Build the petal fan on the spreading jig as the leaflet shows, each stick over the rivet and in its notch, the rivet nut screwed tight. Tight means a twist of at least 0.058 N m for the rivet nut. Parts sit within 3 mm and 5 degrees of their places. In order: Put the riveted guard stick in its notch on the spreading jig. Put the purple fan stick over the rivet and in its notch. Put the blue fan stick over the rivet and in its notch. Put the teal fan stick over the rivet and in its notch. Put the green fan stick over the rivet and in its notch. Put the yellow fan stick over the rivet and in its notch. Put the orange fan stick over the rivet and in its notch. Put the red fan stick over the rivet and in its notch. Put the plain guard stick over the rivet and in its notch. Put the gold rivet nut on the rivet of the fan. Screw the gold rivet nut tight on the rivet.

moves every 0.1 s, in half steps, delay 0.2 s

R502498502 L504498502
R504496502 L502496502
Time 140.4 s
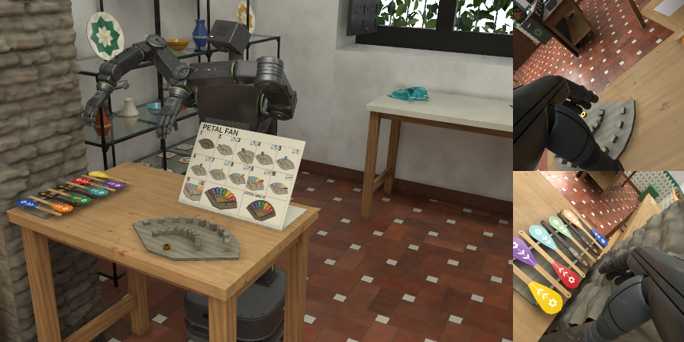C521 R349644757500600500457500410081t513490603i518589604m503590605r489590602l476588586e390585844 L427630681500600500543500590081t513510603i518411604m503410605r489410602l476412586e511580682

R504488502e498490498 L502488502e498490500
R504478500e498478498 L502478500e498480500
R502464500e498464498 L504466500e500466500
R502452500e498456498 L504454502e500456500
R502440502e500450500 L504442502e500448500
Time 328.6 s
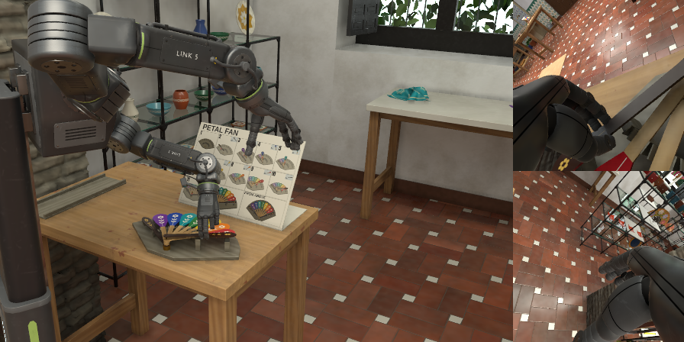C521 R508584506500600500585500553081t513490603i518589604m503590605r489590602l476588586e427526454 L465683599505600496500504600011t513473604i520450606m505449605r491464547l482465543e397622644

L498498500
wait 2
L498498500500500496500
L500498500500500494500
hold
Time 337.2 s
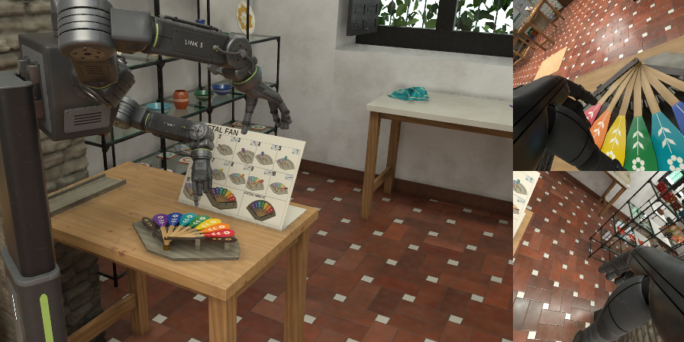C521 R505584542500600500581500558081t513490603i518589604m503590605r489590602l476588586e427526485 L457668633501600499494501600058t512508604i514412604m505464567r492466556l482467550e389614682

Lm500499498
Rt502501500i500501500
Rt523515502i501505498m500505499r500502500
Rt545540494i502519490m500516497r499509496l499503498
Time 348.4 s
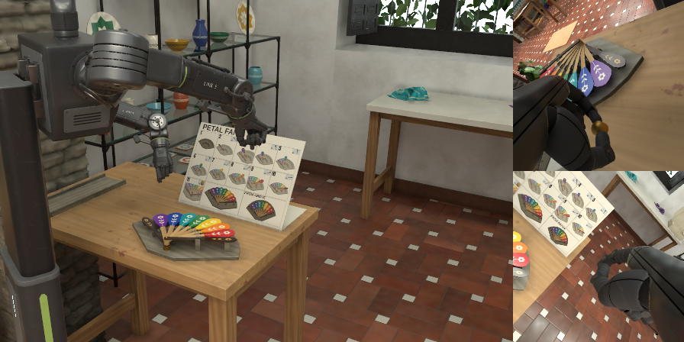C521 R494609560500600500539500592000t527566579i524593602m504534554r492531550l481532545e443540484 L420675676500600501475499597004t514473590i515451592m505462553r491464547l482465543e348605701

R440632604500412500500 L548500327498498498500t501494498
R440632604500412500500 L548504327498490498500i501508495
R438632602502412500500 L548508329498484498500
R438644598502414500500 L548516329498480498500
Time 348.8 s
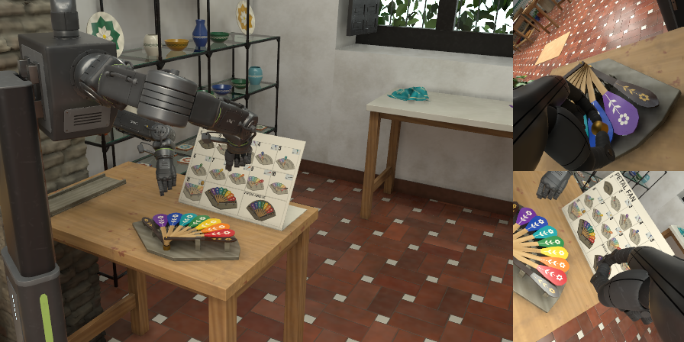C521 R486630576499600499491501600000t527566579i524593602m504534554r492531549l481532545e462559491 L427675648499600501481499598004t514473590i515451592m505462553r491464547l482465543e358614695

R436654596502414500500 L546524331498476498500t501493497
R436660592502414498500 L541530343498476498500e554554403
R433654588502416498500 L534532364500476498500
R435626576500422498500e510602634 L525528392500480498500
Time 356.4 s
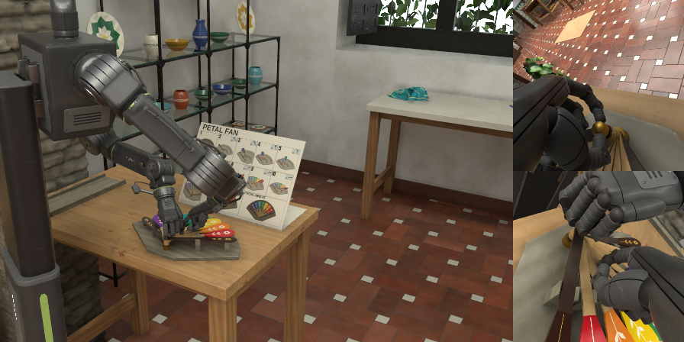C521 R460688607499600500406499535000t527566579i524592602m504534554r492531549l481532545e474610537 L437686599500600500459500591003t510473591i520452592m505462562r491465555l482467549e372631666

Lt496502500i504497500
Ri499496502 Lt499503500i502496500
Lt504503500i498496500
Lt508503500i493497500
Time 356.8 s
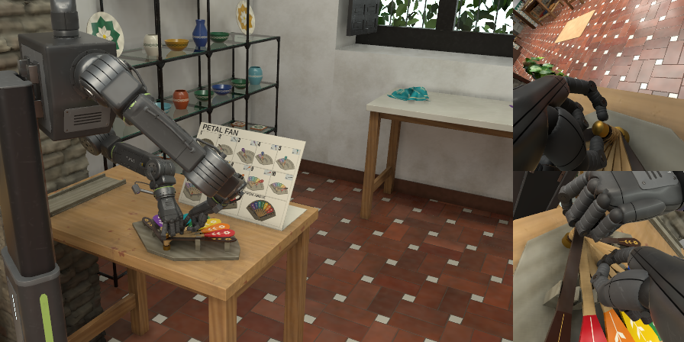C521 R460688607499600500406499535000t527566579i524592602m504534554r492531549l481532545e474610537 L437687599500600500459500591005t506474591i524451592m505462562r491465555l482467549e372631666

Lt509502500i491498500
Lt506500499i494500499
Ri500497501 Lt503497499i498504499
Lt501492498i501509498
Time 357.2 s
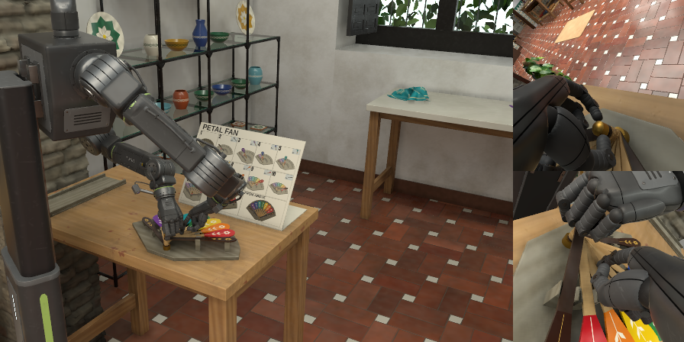C521 R460688607499600500406499535000t527566579i524592602m504534554r492531549l481532545e474610537 L437687599500600500459500591010t514477591i516447592m505462562r491465555l482467549e372631666

Lt500491497i501510497
Lt498492498i501508497
hold
Ri499497501 Li502508496
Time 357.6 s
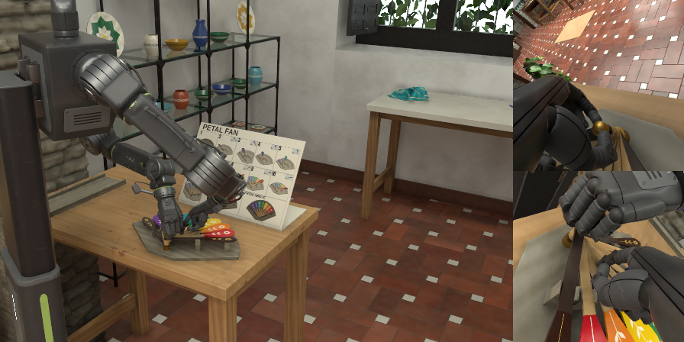C521 R460688607499600500406499535000t527566579i524592602m504534554r492531549l481532545e474610537 L437687599500600500459500591005t516474591i515451592m505462562r491465555l482467549e372631666

Lt499492496
Lt498492496i502508496
Ri499496501 Li502508496
Lt499491497
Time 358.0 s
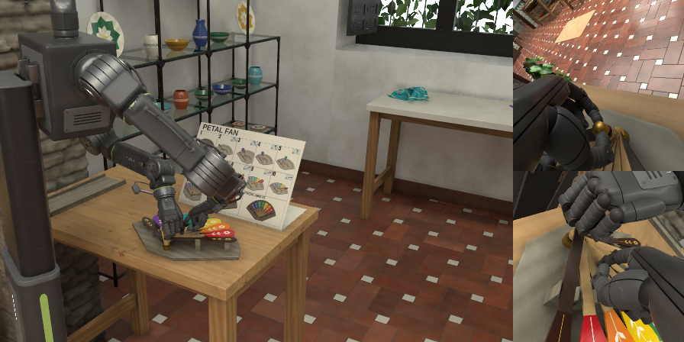C521 R460688607499600500406499535000t527566579i524592602m504534554r492531549l481532545e474610537 L437686599500600500459500591004t513473591i517452592m505462562r491465555l482467549e372631666

Li501508496
Ri500496501 Lt500491497i499508496
Lt497500500i502500500
Lt496502500i503497500
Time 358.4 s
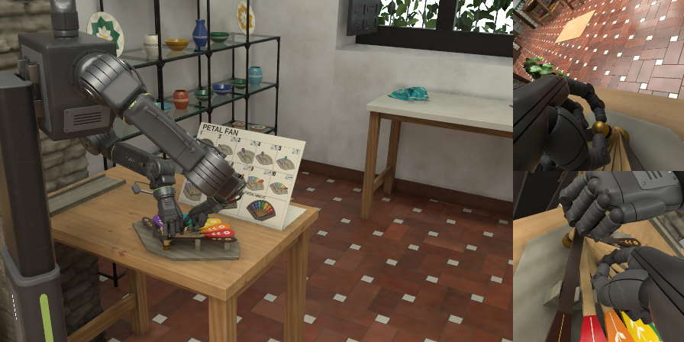C521 R460688607499600500406499535000t527566579i524592602m504534554r492531549l481532545e474610537 L437686599500600500459500591002t510472591i521453592m505462562r491465555l482467549e372631666

Lt497503500i502496500
Lt501503500i499496500
Ri499495502 Lt506503500i495496500
Lt509503500i492497500
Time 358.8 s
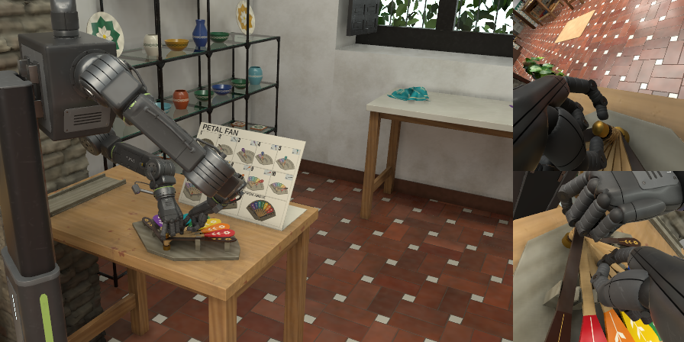C521 R460688607499600500406499535000t527566579i524592601m504534554r492531549l481532545e474610537 L437687599500600500459500591005t506474591i524450592m505462562r491465555l482467549e372631666

Lt508501500i493499500
Ri499496502 Lt504498499i496503499
Lt502494498i500507498
Lt501491497i502510497
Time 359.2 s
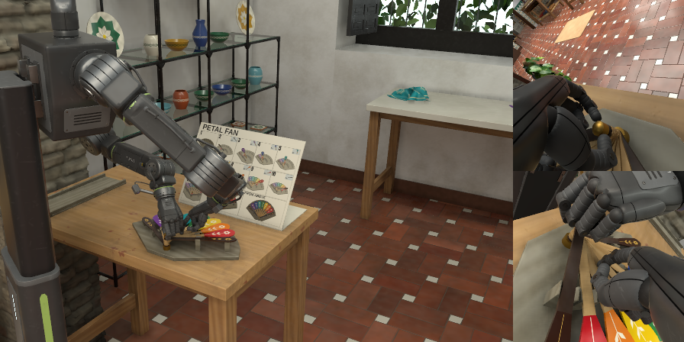C521 R460688607499600500406499535000t527566579i524592602m504534554r492531549l481532545e474610537 L437687599500600500459500591009t515477591i515447592m505462562r491465555l482467549e372631666

Lt499492498
hold
Ri500496501 Lt499492497i501507497
Lt499492497
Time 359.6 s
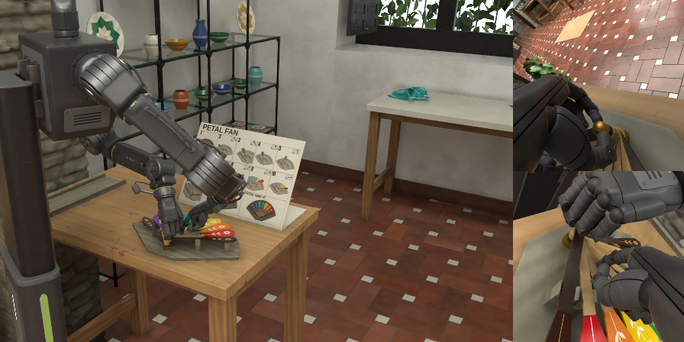C521 R460688607499600500406499535000t527566579i524592602m504534554r492531549l481532545e474610537 L437686599500600500459500591004t515474591i517452591m505462562r491465555l482467549e372631666

Lt498492497i501508497
hold
Lt499491497
Li500508496
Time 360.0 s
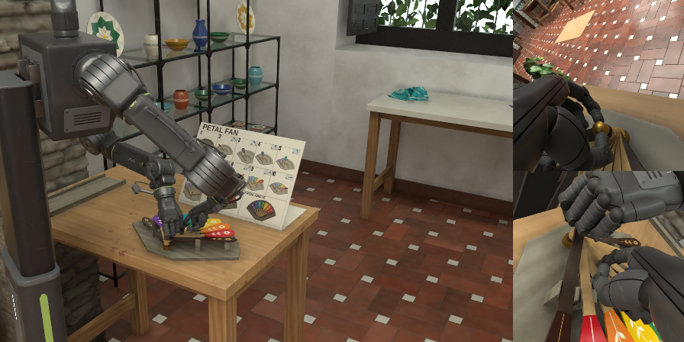C521 R460688607499600500406499535000t527566579i524592602m504534554r492531549l481532545e474610537 L437686599500600500459500591004t512473591i518452592m505462562r491465555l482467549e372631666

hold
Lt497499500i503501500
L498500500t496502500i504498500
Li504497500
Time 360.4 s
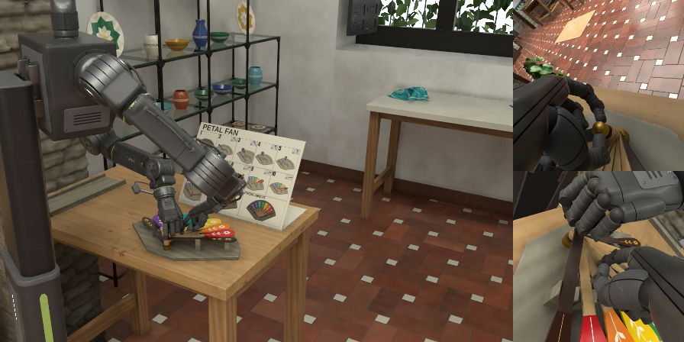C521 R460688607499600500406499535000t527566579i524592602m504534554r492531549l481532545e474610537 L437686599500600500459500591002t510473592i521453592m505462562r491465555l482467549e372631666

Lt499502499i501497499
Ri499496501 Lt504503500i496496500
Lt508503500i493496500
Lt509502500i492498500
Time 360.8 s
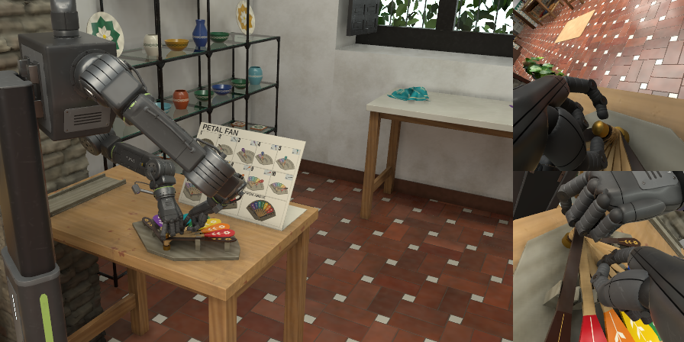C521 R460688607499600500406499535000t527566579i524592602m504534554r492531549l481532545e474610537 L437687599500600500459500591006t507475591i524450591m505462562r491465555l482467549e372631666

Lt506500499i495501499
Ri499495502 Lt502496499i498506499
Lt501492498i501509498
Lt500491498i501510498
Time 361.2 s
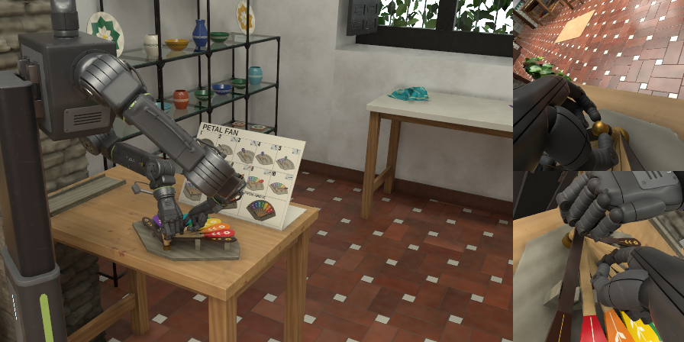C521 R460688607499600500406499535000t527566579i524592602m504534554r492531549l481532545e474610537 L437687599500600500459500591009t516476591i515448591m505462562r491465555l482467549e372631666

Lt498492498i501508497
Ri500496502
Li502508496
Lt498492496
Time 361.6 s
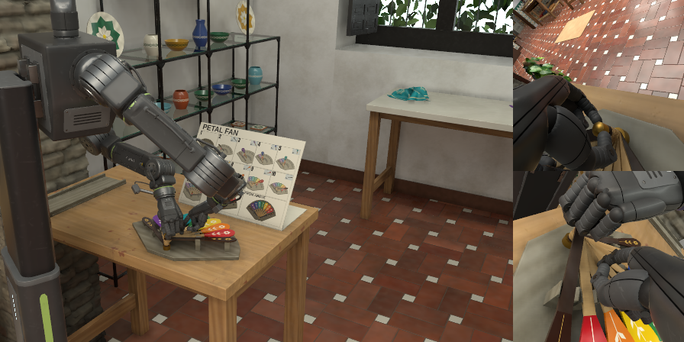C521 R460688607499600500406499535000t527566579i524592602m504534554r492531549l481532545e474610537 L437686599500600500459500591005t515474592i515451592m505462562r491465555l482467549e372631666

Lt498491496i503508496
Ri500497501
Lt499491497i501508496
Lt500491497i499508496
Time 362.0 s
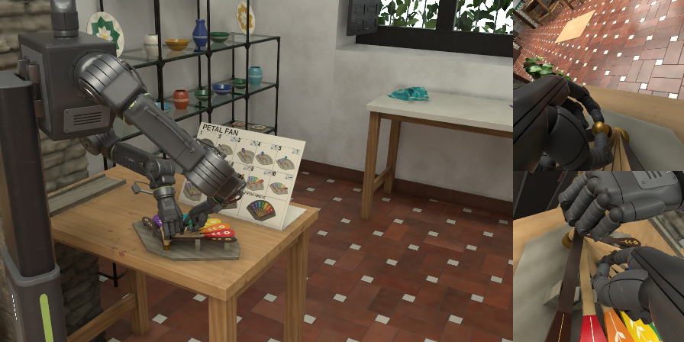C521 R460688607499600500406499535000t527566579i524592602m504534554r492531549l481532545e474610538 L437686599500600500459500591003t512473591i519452592m505462562r491465555l482467549e372631666

hold
Lt497501500i502499500
Lt496503500i503497500
Lt498503499i503496500
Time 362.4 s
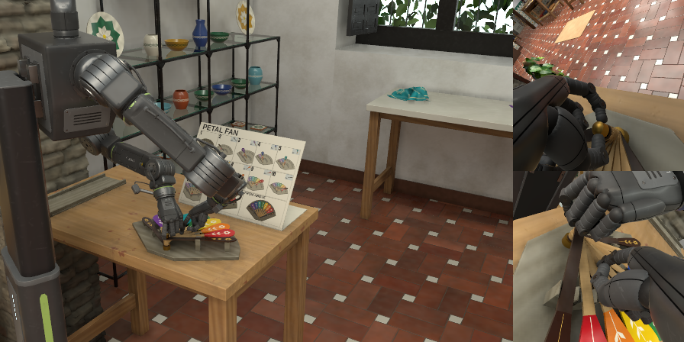C521 R460688607499600500406499535000t527566579i524592602m504534554r492531549l481532545e474610538 L437686599500600500459500591002t508472591i522454592m505462562r491465555l482467549e372631666

Lt502503499i499496500
Ri499497500 Lt507503500i494496500
Lt509502500i491497500
Lt507501500i493499500
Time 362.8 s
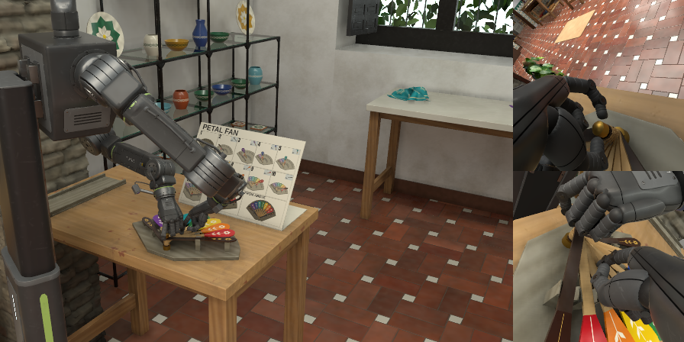C521 R460688607499600500406499535000t527566579i524592602m504534554r492531549l481532545e474610537 L437687599500600500459500591007t508475590i523449592m505462562r491465555l482467549e372631666

Ri499496501 Lt504497499i497504499
Lt501493499i500508498
Lt501491498i502510497
Lt499492498
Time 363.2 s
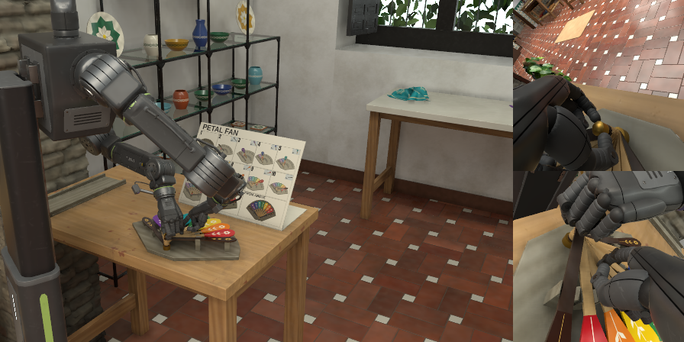C521 R460688607499600500406499535000t527566579i524593601m504534554r492531549l481532545e474610537 L437687599500600500459500591007t516475590i515449591m505462562r491465555l482467549e372631666

Lt498493498i501508497
Ri500496502 Lt498492497i501508497
hold
Lt498492496i502508496
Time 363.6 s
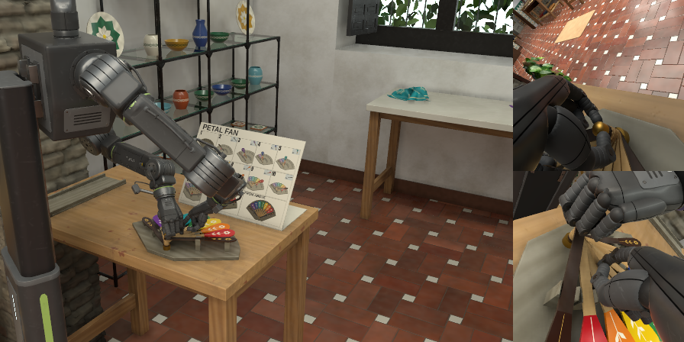C521 R460688607499600500406499535000t527566579i524592601m504534554r492531549l481532545e474610537 L437686599500600500459500591004t514474591i515451592m505462562r491465555l482467549e372631666

Ri500496502 Lt498491496i502508496
Lt499491497
Lt500491497
Lt500491497i499508496
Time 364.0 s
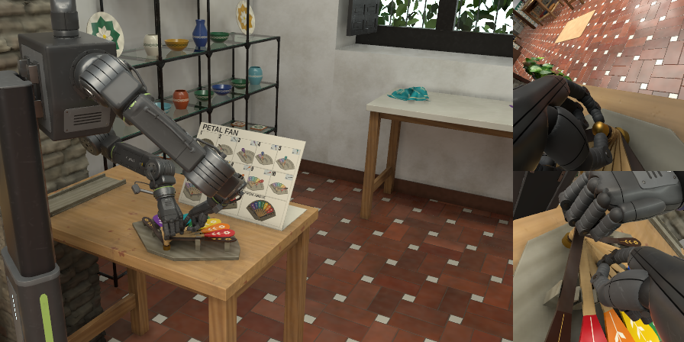C521 R460688607499600500406499535000t527566579i524592602m504534554r492531549l481532545e474610537 L437686599500600500459500591003t511473591i519452592m505462562r491465555l482467549e372631666

Lt497500500i503501500
Lt496502500i505498500
Li504497500
Lt500502500i500496500
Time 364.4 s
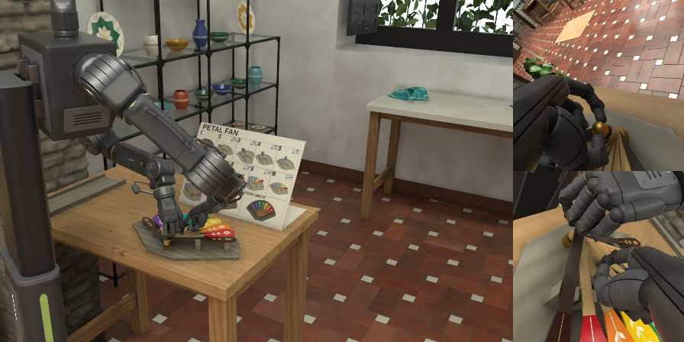C521 R460688607499600500406499535000t527566579i524592602m504534554r492531549l481532545e474610537 L437687599500600500459500591003t508473591i521453592m505462562r491465555l482467549e372631666

Lt505503500i496496500
Lt508503500i492497500
Lt508502500i492498500
Ri499497501 Lt505499499i495502499
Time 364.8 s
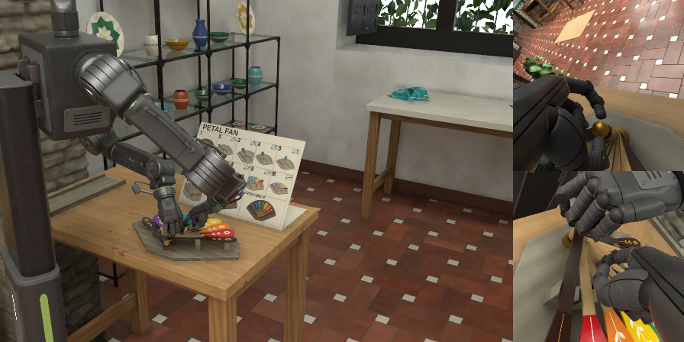C521 R460688607499600500406499535000t527566579i524592602m504534554r492531549l481532545e474610537 L437687599500600500459500591008t509476591i521448592m505462562r491465555l482467549e372631666

Lt502495498i499507498
Lt501491497i502510497
Lt499491498i502509497
hold
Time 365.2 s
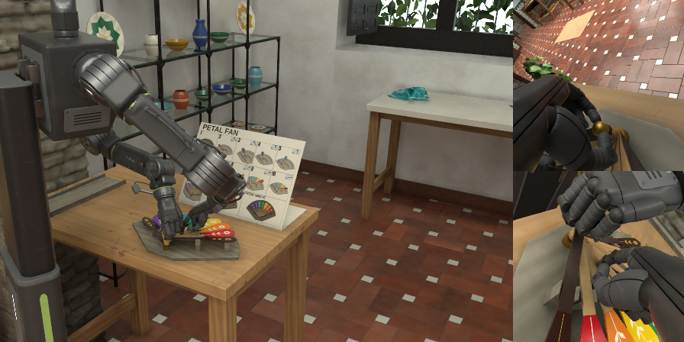C521 R460688607499600500406499535000t527566579i524592602m504534554r492531549l481532545e474610537 L437687599500600500459500591006t516475590i515450591m505462562r491465555l482467549e372631666

Ri499496501
Lt499492497i501508497
Lt498492496
Lt498491496i501508496
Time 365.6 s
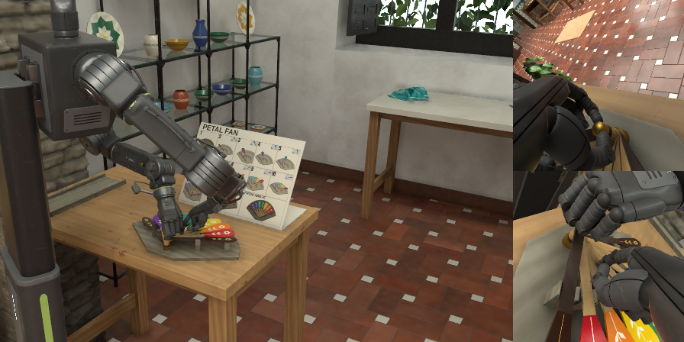C521 R460688607499600500406499535000t527566579i524592602m504534554r492531549l481532545e474610537 L437686599500600500459500591004t514474592i516451592m505462562r491465555l482467549e372631666

Li501508496
Ri500496502 Lt500491497
Lt500491497i500508496
Lt498499500i503502500
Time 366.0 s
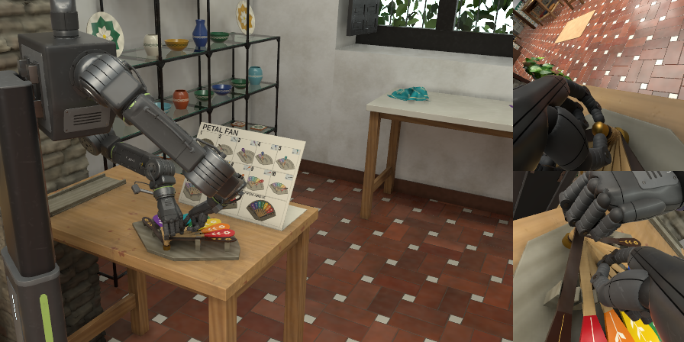C521 R460688607499600500406499535000t527566579i524592602m504534554r492531549l481532545e474610537 L437686599500600500459500591003t510473591i519452592m505462562r491465555l482467549e372631666

Lt497501500i504499500
Lt496502500i504497500
Lt499502500i502496500
Ri499497501 Lt503503500i497496500
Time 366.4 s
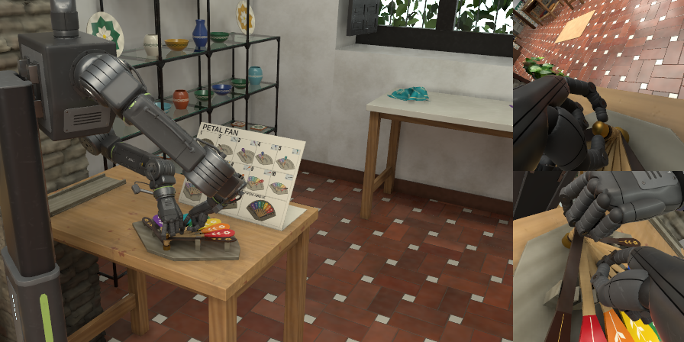C521 R460688607499600500406499535000t527566579i524592602m504534554r492531549l481532545e474610538 L437687599500600500459500591003t507473592i523452592m505462562r491465555l482467549e372631666

Lt507503500i493497500
Lt509502500i492498500
Lt507500499i495500499
Lt504497499i498504499
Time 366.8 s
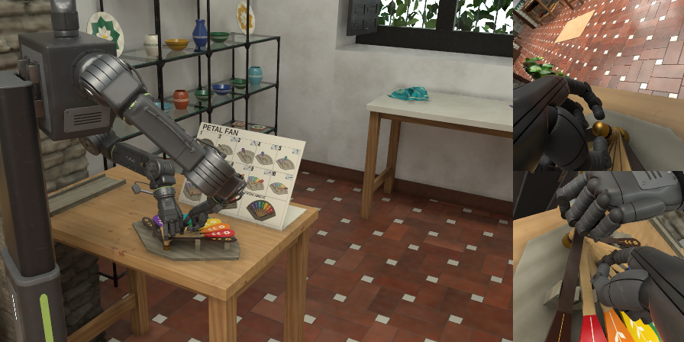C521 R460688607499600500406499535000t527566579i524592602m504534554r492531549l481532545e474610537 L437687599500600500459500591009t511476591i519447592m505462562r491465555l482467549e372631666

Lt501493498i500509498
Lt500491497i501510497
Lt498492498
Ri500496501
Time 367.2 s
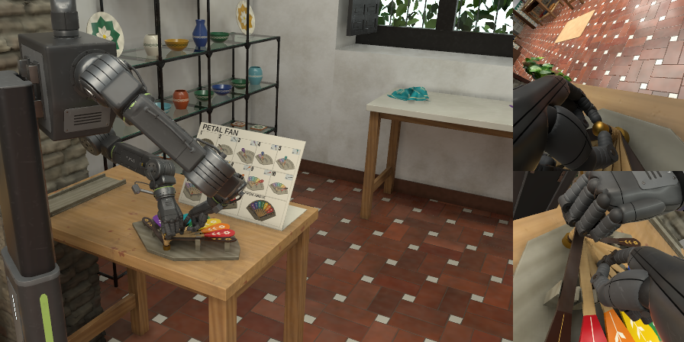C521 R460688607499600500406499535000t527566579i524592602m504534554r492531549l481532545e474610537 L437687599500600500459500591005t516474591i515451591m505462562r491465555l482467549e372631666

Lt498492497i502508496
Lt498492496
Li502508496
Lt498491496i502508496
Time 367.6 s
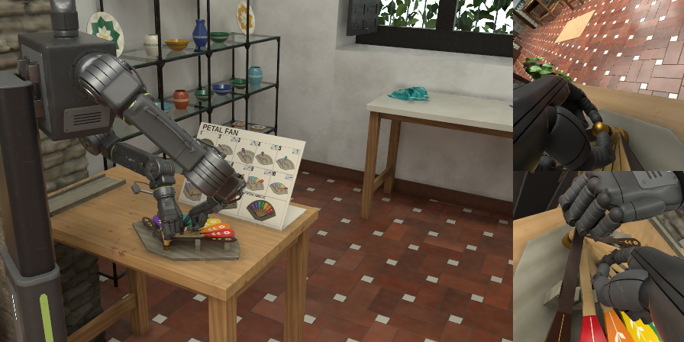C521 R460688607499600500406499535000t527566579i524592602m504534554r492531549l481532545e474610537 L437686599500600500459500591004t514474591i516451592m505462562r491465555l482467549e372631666

Lt499491497
Lt499491497i500508497
Li499508497
Lt498500500i503500500
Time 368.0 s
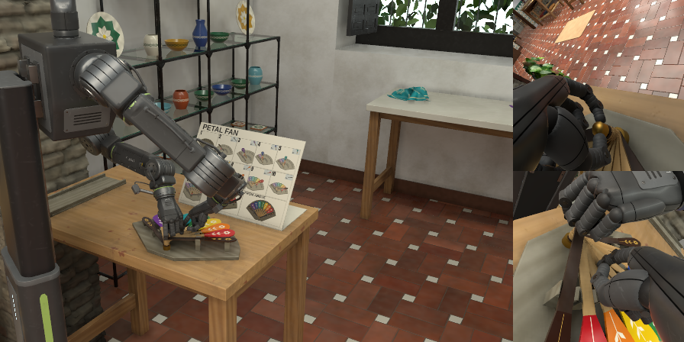C521 R460688607499600500406499535000t527566579i524592602m504534554r492531549l481532545e474610538 L437687599500600500459500591003t510473591i520452592m505462562r491465555l482467549e372631666

Lt496502500i504497500
Lt497503500i503496500
Lt501503500i499496500
Lt506503500i495496500
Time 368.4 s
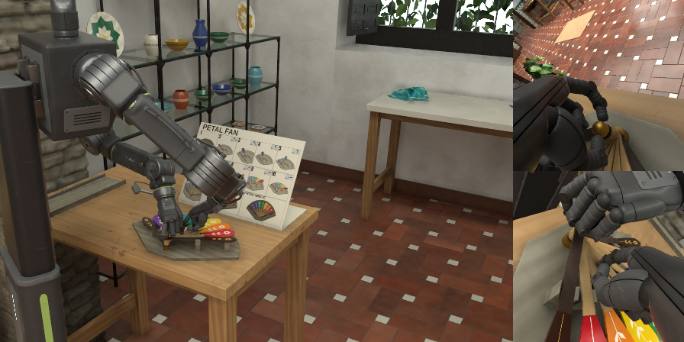C521 R460688607499600500406499535000t527566579i524592602m504534554r492531549l481532545e474610538 L437687599500600500459500591004t506473591i524451592m505462562r491465555l482467549e372631666

Lt509502500i492497500
Lt508501500i493499500
Lt504498499i496503499
Lt502494498i500507498
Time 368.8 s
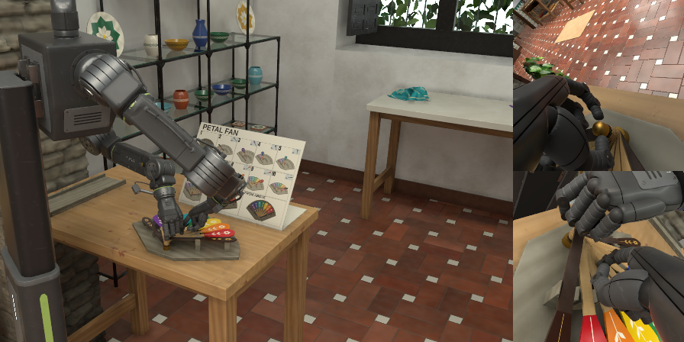C521 R460688607499600500406499535000t527566579i524592602m504534554r492531549l481532545e474610537 L437687599500600500459500591009t513477591i518447592m505462562r491465555l482467549e372631666

Lt500491497i501510497
Lt499492497i501509497
Lt498493498
Lt498492497
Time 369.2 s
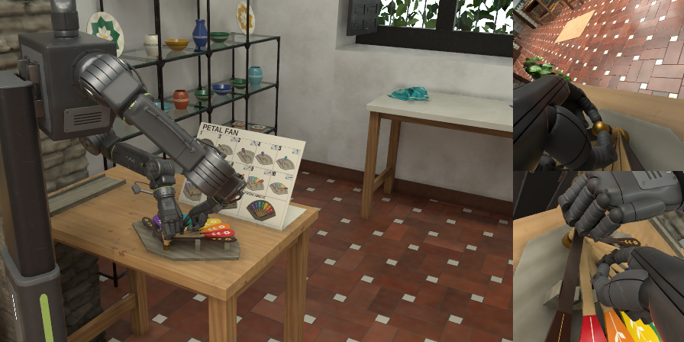C521 R460688607499600500406499535000t527566579i524592602m504534554r492531549l481532545e474610537 L437687599500600500459500591005t516474591i515451591m505462562r491465555l482467549e372631666

Li502508496
Lt498492497
Lt499491497i503508497
Lt499491497
